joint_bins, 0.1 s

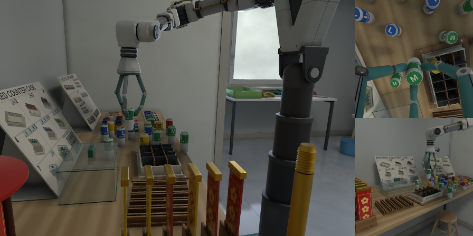R joints 78 45 -102 105 76 -73 -69, 556 -205 157, 1 0 -100, -66 75 -1, 27, tips 0 -20 199, 18 11 199, -18 10 199. Torso joints 497. Base. Camera 619 742 349, -25 -95 -21, -97 25 2

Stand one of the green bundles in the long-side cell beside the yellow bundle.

126 124 128 134 125 126 138 18 128 128 128 128 128 128 128 128 128 128 128 128 128
